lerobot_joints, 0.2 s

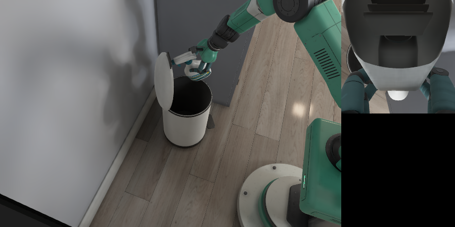R joints 36 54 92 57 20 -41, 611 -316 515, 47 1 -88, 61 -73 31, 29, tips 19 -21 146, 18 23 146, -18 28 146, -18 -28 146. Torso joints 482. Camera 431 441 1336, 19 -50 -84, -94 -34 -1
{"j1.pos": 36.2, "j2.pos": 54.5, "j3.pos": 91.6, "j4.pos": 56.8, "j5.pos": 19.6, "j6.pos": -41.2, "grip.pos": 23, "thumb_x.pos": 19.1, "thumb_y.pos": -21.3, "thumb_z.pos": 145.9, "index_x.pos": 18.4, "index_y.pos": 23.2, "index_z.pos": 145.7, "middle_x.pos": -18.4, "middle_y.pos": 28.0, "middle_z.pos": 146.4, "ring_x.pos": -18.4, "ring_y.pos": -28.3, "ring_z.pos": 146.0, "t1.pos": 481.8}

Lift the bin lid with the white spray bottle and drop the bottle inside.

{"j1.pos": 35.3, "j2.pos": 57.2, "j3.pos": 89.0, "j4.pos": 60.3, "j5.pos": 24.5, "j6.pos": -40.5, "grip.pos": 11, "thumb_x.pos": 18.5, "thumb_y.pos": 8.0, "thumb_z.pos": 131.3, "index_x.pos": 18.4, "index_y.pos": -16.9, "index_z.pos": 124.0, "middle_x.pos": -18.4, "middle_y.pos": -16.0, "middle_z.pos": 124.5, "ring_x.pos": -18.4, "ring_y.pos": 14.2, "ring_z.pos": 125.8, "t1.pos": 482.0}
